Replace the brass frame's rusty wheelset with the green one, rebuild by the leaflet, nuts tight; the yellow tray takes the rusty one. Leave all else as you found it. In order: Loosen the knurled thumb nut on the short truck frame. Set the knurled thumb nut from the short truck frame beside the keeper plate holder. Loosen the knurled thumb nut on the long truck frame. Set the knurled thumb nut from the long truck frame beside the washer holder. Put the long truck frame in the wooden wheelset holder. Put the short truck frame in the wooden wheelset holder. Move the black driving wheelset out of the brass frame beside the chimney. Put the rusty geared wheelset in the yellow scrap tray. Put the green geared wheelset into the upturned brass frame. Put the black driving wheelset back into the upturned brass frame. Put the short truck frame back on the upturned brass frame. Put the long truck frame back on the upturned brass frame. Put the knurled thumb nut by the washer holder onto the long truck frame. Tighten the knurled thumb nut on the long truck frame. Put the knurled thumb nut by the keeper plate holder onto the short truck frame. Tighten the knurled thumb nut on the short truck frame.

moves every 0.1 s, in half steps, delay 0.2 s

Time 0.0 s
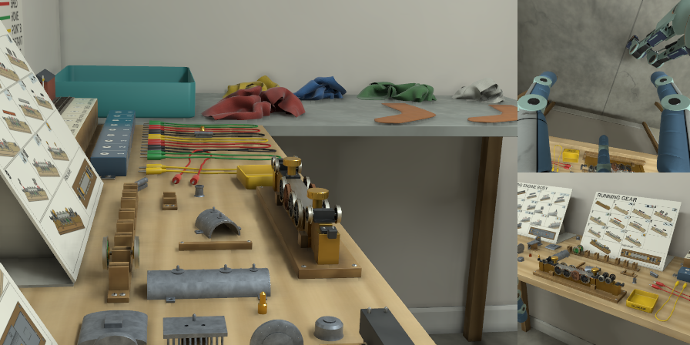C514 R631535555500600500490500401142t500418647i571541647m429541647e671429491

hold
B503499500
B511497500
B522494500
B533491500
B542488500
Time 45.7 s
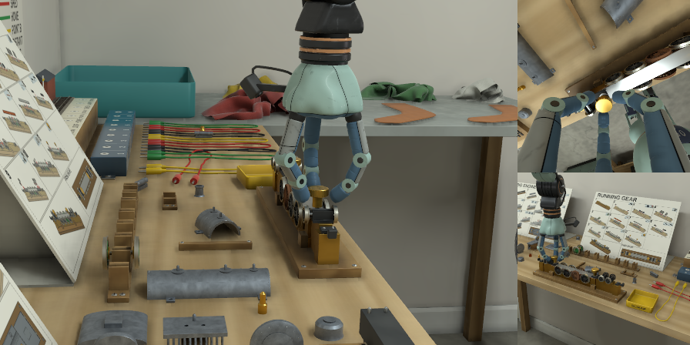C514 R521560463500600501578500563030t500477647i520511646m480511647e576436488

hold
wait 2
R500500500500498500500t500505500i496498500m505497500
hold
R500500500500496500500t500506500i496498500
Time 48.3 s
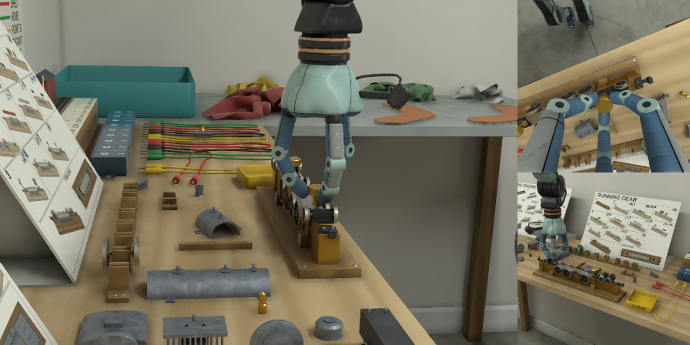C514 R521561463500600500449500414019t500483646i517508646m486509646e576436489

R500498500500390500500
R500498500500390500500
R500500500500388500500
R500500500500390500500
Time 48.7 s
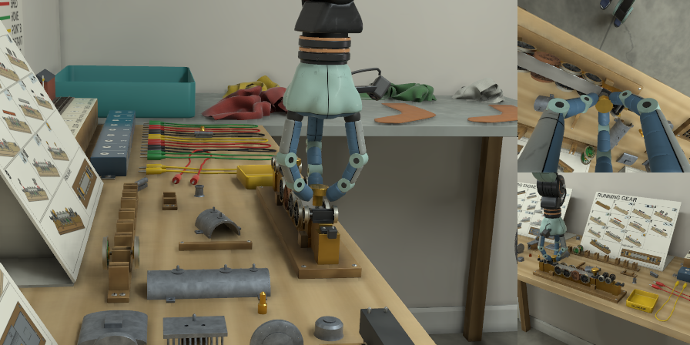C514 R521560463500600500529500404019t500483646i516508646m485509646e576436489

R500498500500390500500
R500496500500390500500i486494493
R500496500502390501500
R500496500500392500500
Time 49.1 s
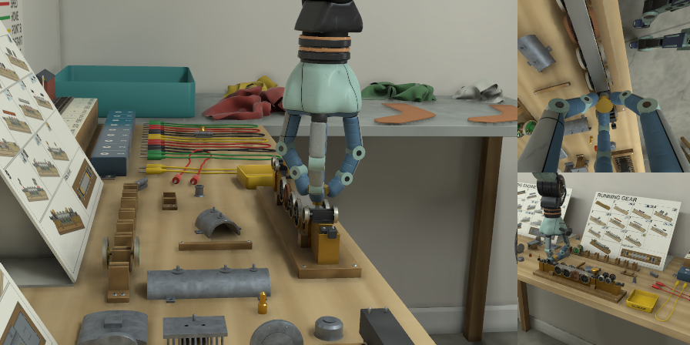C514 R521560463500600500591500458019t500483646i516509646m485509646e577436489

R500498500500396500500
R500498500500436500500
R500498500500478500500
R500500500t500508496i489494494m511494495
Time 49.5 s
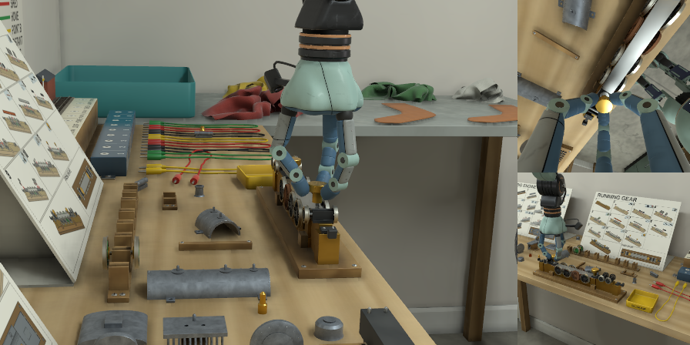C514 R521560463500600500597500524019t500483646i516509646m485509646e577435489

Rt500507497i491495495m509495496
R502498501
R500484500
R500468500500502500500
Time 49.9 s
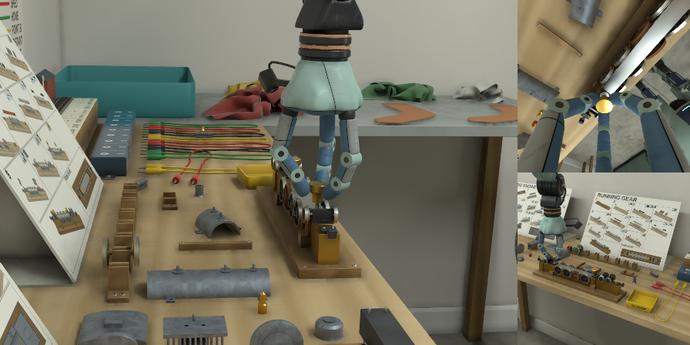C514 R521559463500600500597500526019t500483646i516509646m485509646e577435489

R497456498500514500500
R493452496500528500500
R485468494500550500500
R481488494500572500500t500508497i489494495m510494495
